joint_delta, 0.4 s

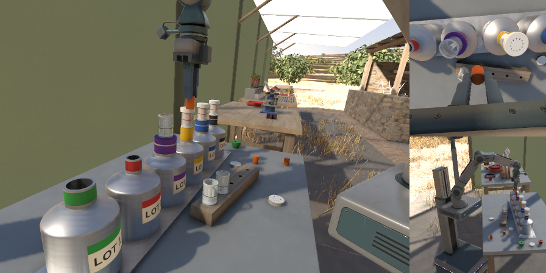R joints -27 30 14 84 -8 66 7, 505 333 289, 0 0 -100, 59 -81 0, 21. Torso joints 518. Base. Camera 16 622 338, 79 -55 -27, -56 -83 6

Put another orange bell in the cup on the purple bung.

R442566501386488548547497 B500500500
